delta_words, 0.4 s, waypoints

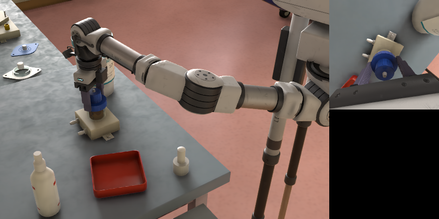R -210 752 1088, 0 100 2, 37 -1 93, 66. Camera 845, 0 59 81, 100 0 0

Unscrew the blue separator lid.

R right 0 ccw 46 tipright 1 close 6
